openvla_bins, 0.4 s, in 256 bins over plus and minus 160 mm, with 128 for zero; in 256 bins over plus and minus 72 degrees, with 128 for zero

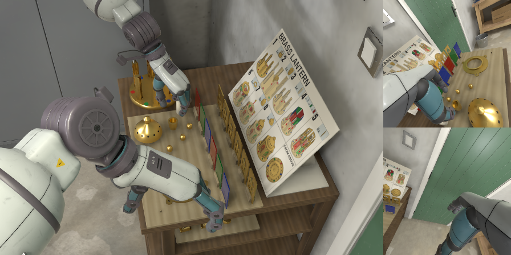R -35 143 779, -2 66 75, 99 11 -7, 119, tips 21 -14 152, 30 130 154, 6 130 155. L -57 -63 1384, -2 66 75, -85 -41 34, 28, tips 21 -25 153, 22 -92 155, 8 -55 93. Base. Camera 1109, 2 -66 -75

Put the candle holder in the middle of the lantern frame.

128 128 128 128 128 128 255 128 128 128 128 128 128 128 128 128 127 151 155 128 128 128 61 128 128 128 128 128 128 128 128 128 128 128 128
